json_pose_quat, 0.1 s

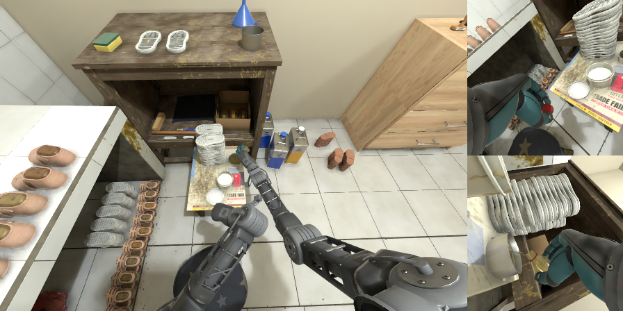R 669 -328 365, 72 -43 -54, 69 43 58, 32, tips 17 23 125, 20 71 126, 4 70 125, -12 67 121. L 370 -67 480, -1 0 -100, -78 -63 1, 15, tips 16 -32 124, 24 -64 125, 7 -61 124, -10 -43 56. Base. Camera 221 -32 1177, 47 -25 -85, -46 -89 0
{"right": {"position": [0.669, -0.328, 0.365], "rotation": [0.476, 0.530, 0.700, 0.051], "gripper": 0.032, "thumb": [0.017, 0.023, 0.125], "index": [0.020, 0.071, 0.126], "middle": [0.004, 0.070, 0.125], "ring": [-0.012, 0.067, 0.121]}, "left": {"position": [0.370, -0.067, 0.480], "rotation": [0.002, 0.903, -0.429, -0.003], "gripper": 0.015, "thumb": [0.016, -0.032, 0.124], "index": [0.024, -0.064, 0.125], "middle": [0.007, -0.061, 0.124], "ring": [-0.010, -0.043, 0.056]}, "base": [0.000, 0.000, 0.000]}

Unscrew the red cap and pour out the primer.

{"right": {"position": [0.670, -0.326, 0.367], "rotation": [0.499, 0.497, 0.709, 0.031], "gripper": 0.017, "thumb": [0.019, 0.057, 0.112], "index": [0.020, 0.050, 0.120], "middle": [0.004, 0.059, 0.121], "ring": [-0.012, 0.064, 0.120]}, "left": {"position": [0.370, -0.068, 0.480], "gripper": 0.000, "thumb": [0.018, -0.048, 0.119], "index": [0.022, -0.052, 0.121], "middle": [0.007, -0.056, 0.123]}}
